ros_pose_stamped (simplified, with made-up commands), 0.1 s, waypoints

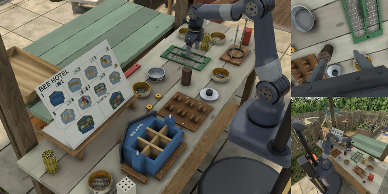R 513 -104 171, 0 0 -100, -2 -100 0, 76. Base. Camera -105 1195 1139, 43 -60 -67, -82 -58 0
pose: {position: {x: 0.5134, y: -0.1043, z: 0.1715}, orientation: {x: -1.000, y: 0.010, z: 0.002, w: 0.000}}
gripper: {position: 0.0756}
base: {forward: 0.0000, left: 0.0000, turn_left: 0.000}

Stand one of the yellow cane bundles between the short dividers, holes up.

pose: {position: {x: 0.5137, y: -0.1045, z: 0.1713}, orientation: {x: -1.000, y: 0.010, z: 0.001, w: -0.001}}
base: {forward: 0.0091, left: -0.0267, turn_left: -0.005}
